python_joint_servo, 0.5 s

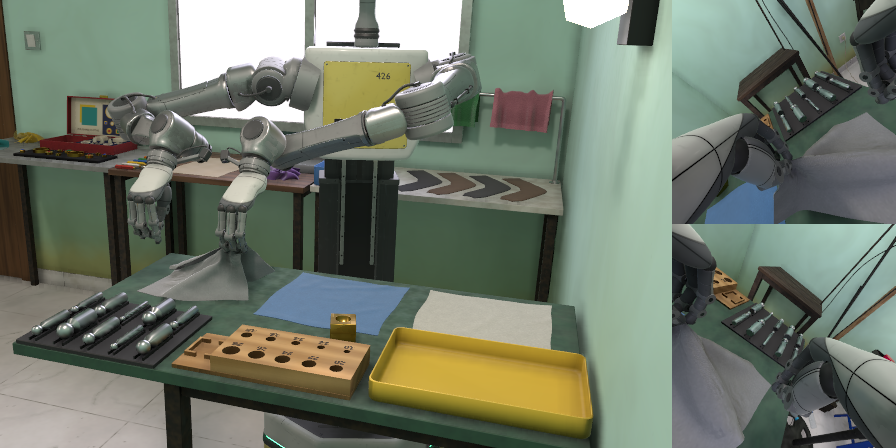R joints -16 75 -5 139 31 -71 68, 447 -463 886, 0 0 -100, 95 -31 0, 0, tips 20 55 129, 27 58 136, 6 48 130, -11 55 132. L joints 90 0 -93 94 45 -78 105, 503 -288 886, 0 0 -100, -95 31 0, 0, tips 20 -56 130, 25 -69 134, 5 -61 133, -11 -63 132. Torso joints 698. Base. Camera 1780 -116 1303, -96 3 -28, 2 100 2
right.servo_j([-0.278, 1.317, -0.092, 2.421, 0.542, -1.233, 1.195])
right.gripper.move(0.000)
right.move_thumb(0.020, 0.055, 0.129)
right.move_index(0.027, 0.058, 0.136)
right.move_middle(0.006, 0.048, 0.130)
right.move_ring(-0.011, 0.055, 0.132)
left.servo_j([1.569, -0.001, -1.615, 1.636, 0.788, -1.359, 1.825])
left.gripper.move(0.000)
left.move_thumb(0.020, -0.056, 0.130)
left.move_index(0.025, -0.069, 0.134)
left.move_middle(0.005, -0.061, 0.133)
left.move_ring(-0.011, -0.063, 0.132)
torso.move(0.698)
base.move(0.000, 0.000, 0.000)

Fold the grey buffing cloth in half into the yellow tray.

right.servo_j([-0.138, 1.416, -0.070, 2.401, 0.717, -1.275, 1.203])
right.move_thumb(0.017, 0.042, 0.132)
right.move_index(0.026, 0.055, 0.136)
right.move_middle(0.006, 0.057, 0.135)
right.move_ring(-0.011, 0.056, 0.132)
left.servo_j([1.630, 0.035, -1.530, 1.593, 0.871, -1.353, 1.719])
left.move_thumb(0.023, -0.082, 0.113)
left.move_index(0.022, -0.048, 0.126)
left.move_middle(0.006, -0.054, 0.129)
